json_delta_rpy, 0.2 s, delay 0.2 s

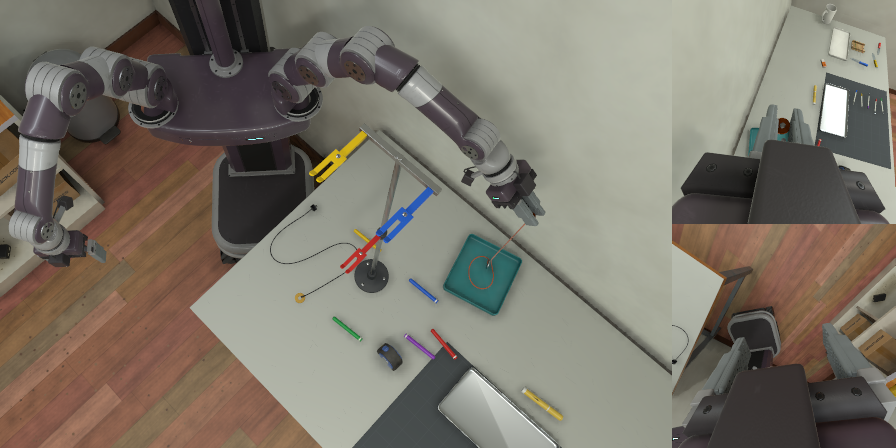R 467 -337 321, 0 0 -100, 0 -100 0, 94. L 477 685 480, 51 60 -62, 77 -64 1, 18. Base. Camera 871 245 1605, -33 2 -94, 5 100 0

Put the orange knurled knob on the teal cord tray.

{"left": {"position": {"x": 0.3, "y": 1.1, "z": -36.9}, "rotation": {"roll": -2.5, "pitch": 2.4, "yaw": 0.0}, "grip": 0.00}}
